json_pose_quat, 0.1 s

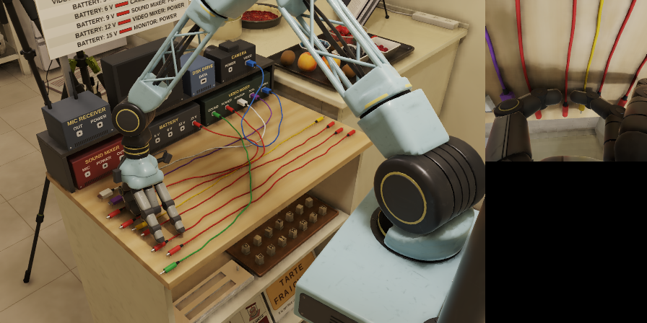R 690 107 5, -7 16 -98, -98 17 10, 12, tips 0 -19 157, 30 124 158, 0 17 160, -30 124 157. Camera -56 687 832, 48 -65 -59, -81 -59 0
{"arm": {"position": [0.690, 0.107, 0.005], "rotation": [0.026, -0.640, 0.763, 0.084], "gripper": 0.012, "thumb": [0.000, -0.019, 0.157], "index": [0.030, 0.124, 0.158], "middle": [0.000, 0.017, 0.160], "ring": [-0.030, 0.124, 0.157]}}

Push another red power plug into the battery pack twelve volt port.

{"arm": {"position": [0.692, 0.125, 0.003], "rotation": [0.025, -0.640, 0.763, 0.085], "gripper": 0.015, "thumb": [0.000, -0.021, 0.160], "index": [0.030, 0.125, 0.157], "ring": [-0.030, 0.125, 0.157]}}
